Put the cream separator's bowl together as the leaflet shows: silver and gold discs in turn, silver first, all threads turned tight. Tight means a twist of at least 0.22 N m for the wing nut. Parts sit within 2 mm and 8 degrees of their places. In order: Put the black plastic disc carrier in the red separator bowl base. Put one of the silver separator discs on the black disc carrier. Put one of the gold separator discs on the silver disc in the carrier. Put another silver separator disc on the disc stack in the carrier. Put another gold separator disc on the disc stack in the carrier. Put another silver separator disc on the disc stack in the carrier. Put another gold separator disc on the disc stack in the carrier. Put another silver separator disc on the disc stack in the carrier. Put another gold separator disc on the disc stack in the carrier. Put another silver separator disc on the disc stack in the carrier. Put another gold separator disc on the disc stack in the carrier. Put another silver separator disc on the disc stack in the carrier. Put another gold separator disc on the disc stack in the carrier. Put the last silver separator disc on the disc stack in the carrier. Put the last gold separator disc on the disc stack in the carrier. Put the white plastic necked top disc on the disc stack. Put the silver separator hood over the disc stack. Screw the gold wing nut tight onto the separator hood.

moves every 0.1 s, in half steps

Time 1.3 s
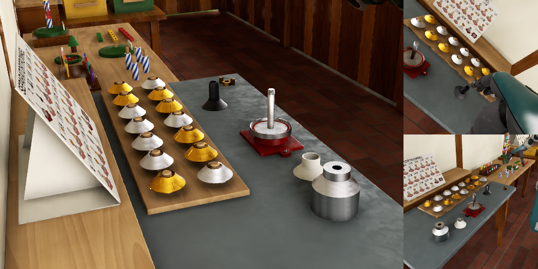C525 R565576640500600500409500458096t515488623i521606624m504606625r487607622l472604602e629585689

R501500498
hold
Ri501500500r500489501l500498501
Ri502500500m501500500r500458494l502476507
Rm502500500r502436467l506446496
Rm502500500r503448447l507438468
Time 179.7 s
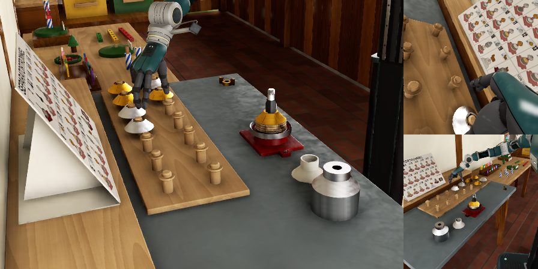C525 R467628575501600496453497412096t515487623i524606624m506606625r490541566l479539560e518562667

R436546511502494506500
R466542506501496504500
R490532503501496502500
R501516502
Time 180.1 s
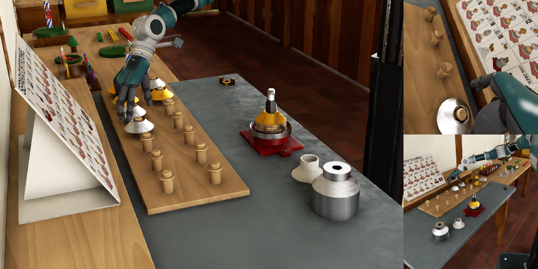C525 R455638577499600497458497409096t515487623i524606624m506606625r490541566l479539560e518566659

R504504501501500502500
R504498501e497494497
hold
hold
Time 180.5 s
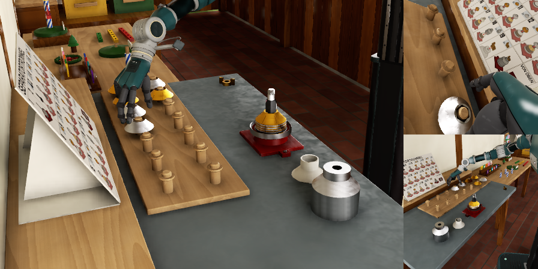C525 R455639577499600497458497409096t515487623i524606624m506606625r490541566l479539560e518566659

R502526499500498500500t500505501i500497501m500497500
R502552499t500507501i500495501m500495500
R504556499501498502500m500495500
R504538501501498502500t500505501i500495500m500495500
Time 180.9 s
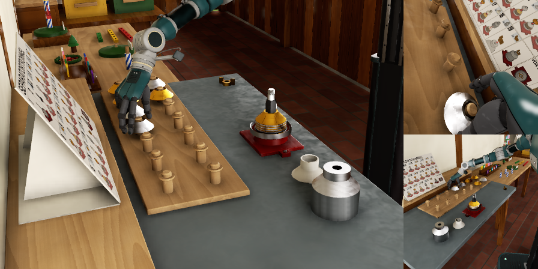C525 R455647577499600497459497409094t515493624i524601625m506602625r490541566l479539560e519570654

R505518503t500502501i500499500m500499500l500500499
R504504501t500500501i500498500m500498500l501500500
Ri500499500
Rr500500499l500500499
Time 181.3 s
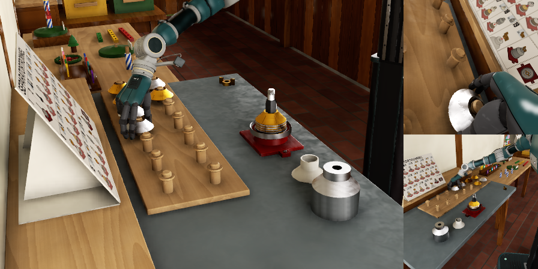C525 R455650577499600497459497409089t515495625i524598625m506599625r490541566l479539559e520571653

Rt500501499r500500501l500501500
Rt500499500i500499500m500499500r500500499
Ri499500500r500500501l500500501
R502496501t500500499i500501500
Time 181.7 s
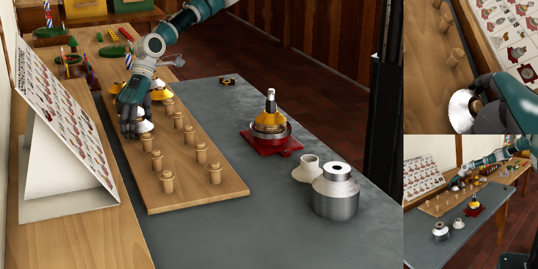C525 R455650577499600497459497409089t515494625i523598625m506598625r490540566l479539560e520571653

Ri500501500
hold
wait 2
Rt500507500i500495500m500495500
hold
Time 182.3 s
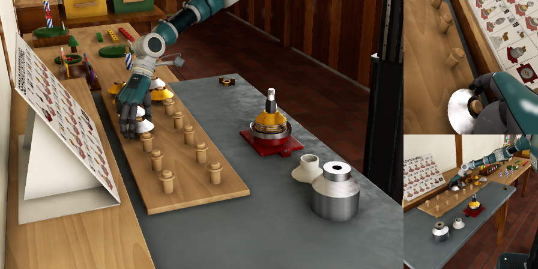C525 R455650577499600497459497409086t515497624i524597625m506597625r490540566l479539560e520571653

R504496501t500507500i500495500m500495500
Rt499504500i500495500m500495500
Rt499504500i500499500m500499500r500500499l500500499
Rr500500498
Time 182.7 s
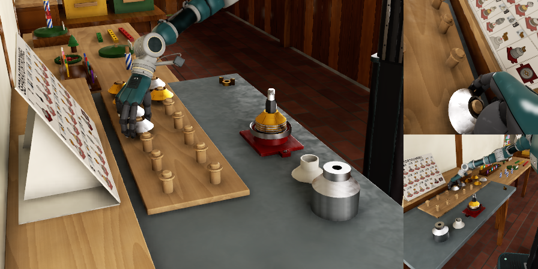C525 R455650577499600497459497409074t515503624i524592625m506592625r490540566l479539560e520571653

Rt501504500l500500498
Rt501503501i500499500m500499500
Rr500500499
hold
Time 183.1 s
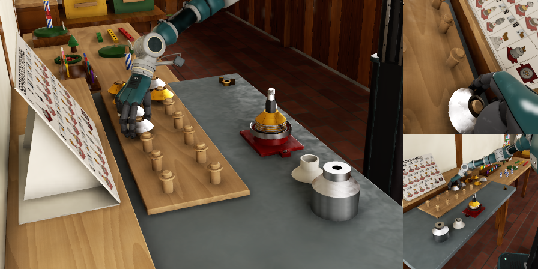C525 R455650577499600497459497409074t515504624i524593625m506593625r490540564l478539558e520571653

R504496499
hold
R504490499
R504478501
